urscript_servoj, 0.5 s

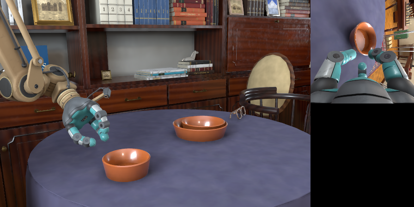R joints -75 46 157 -52 93 152, 318 423 86, 75 -24 -62, 3 -92 40, 33, tips 0 -27 119, 23 13 119, -23 14 120. Torso joints 21. Camera 671 -238 310, -28 94 -20, 96 28 -3
servoj([-1.3130, 0.8016, 2.7433, -0.9050, 1.6151, 2.6503])
rq_move(192)
set_thumb([0.000, -0.027, 0.119])
set_index([0.023, 0.013, 0.119])
set_middle([-0.023, 0.014, 0.120])
set_torso([0.021])

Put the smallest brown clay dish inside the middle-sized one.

servoj([-1.2653, 0.8986, 2.8218, -0.9055, 1.5776, 2.6205])
rq_move(191)
set_thumb([0.000, -0.027, 0.120])
set_index([0.023, 0.014, 0.120])
set_middle([-0.024, 0.014, 0.119])
